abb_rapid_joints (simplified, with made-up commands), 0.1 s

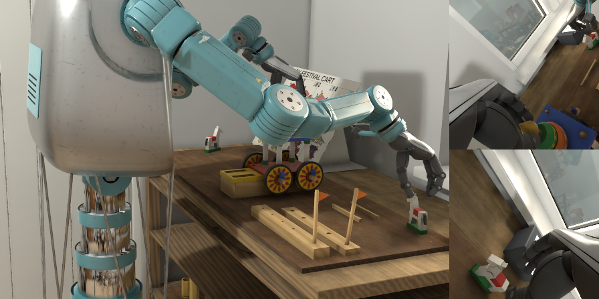R joints 49 33 -42 72 15 -69 28, 617 -373 864, -5 -34 -94, 99 -13 0, 32, tips 15 23 124, 21 70 125, 4 70 125. L joints 52 14 -50 112 23 -96 39, 490 24 992, 4 -1 -100, -94 34 -4, 18, tips 15 -29 124, 21 -62 125, 4 -62 125. Torso joints 336. Base. Camera -366 -1599 1307, 38 90 -23, 92 -38 2
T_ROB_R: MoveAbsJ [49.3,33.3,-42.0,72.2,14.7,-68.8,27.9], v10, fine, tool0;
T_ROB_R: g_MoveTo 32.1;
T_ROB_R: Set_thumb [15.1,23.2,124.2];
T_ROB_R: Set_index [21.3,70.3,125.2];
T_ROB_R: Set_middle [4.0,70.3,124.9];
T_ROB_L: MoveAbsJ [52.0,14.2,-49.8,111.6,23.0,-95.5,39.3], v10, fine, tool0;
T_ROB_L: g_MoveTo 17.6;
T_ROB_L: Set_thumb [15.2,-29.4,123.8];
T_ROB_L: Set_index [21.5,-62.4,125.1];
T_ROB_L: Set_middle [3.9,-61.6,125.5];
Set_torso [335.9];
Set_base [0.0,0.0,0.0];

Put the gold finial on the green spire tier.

T_ROB_R: g_MoveTo 32.2;
T_ROB_R: Set_thumb [15.3,22.7,124.2];
T_ROB_R: Set_index [21.3,70.9,125.2];
T_ROB_R: Set_middle [4.0,70.4,124.8];
T_ROB_L: MoveAbsJ [51.6,14.3,-50.0,111.3,22.7,-94.9,39.3], v30, fine, tool0;
T_ROB_L: g_MoveTo 2.8;
T_ROB_L: Set_thumb [16.3,-39.9,120.5];
T_ROB_L: Set_index [20.9,-55.1,123.0];
T_ROB_L: Set_middle [4.3,-58.0,123.3];
Set_base [-0.2,-0.2,0.0];
